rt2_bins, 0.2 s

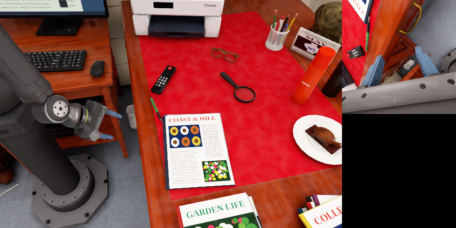R 406 -188 179, 57 22 -79, -53 -65 -55, 65. Camera 508 -690 838, 12 61 -78, 98 -20 -1

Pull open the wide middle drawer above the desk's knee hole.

0 130 121 109 151 122 109 104
